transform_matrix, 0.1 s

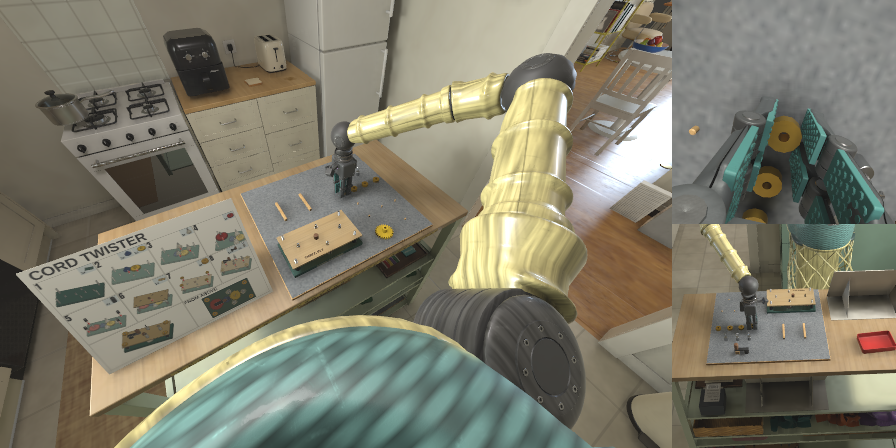R 687 -496 942, -1 0 -100, 100 -10 -1, 23. Base. Head -36 50. Camera 113 -47 1593, 52 -38 -76, -59 -81 0
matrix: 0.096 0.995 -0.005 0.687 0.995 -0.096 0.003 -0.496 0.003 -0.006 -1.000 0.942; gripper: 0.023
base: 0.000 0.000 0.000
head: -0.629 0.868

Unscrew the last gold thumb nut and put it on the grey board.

matrix: 0.096 0.995 -0.003 0.687 0.995 -0.096 0.003 -0.497 0.003 -0.004 -1.000 0.934; gripper: 0.000
